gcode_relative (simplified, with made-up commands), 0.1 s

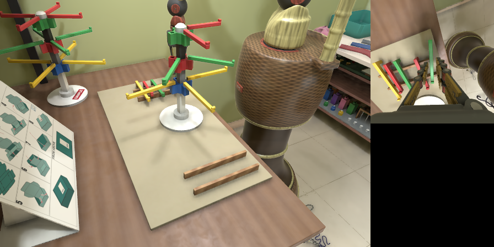R 442 -168 91, 0 1 -100, -100 9 0, 22. Base. Camera 685 897 634, -20 -76 -62, -97 25 0

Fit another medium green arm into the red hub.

G91 G1 X1.0 Y0.9 Z-5.5
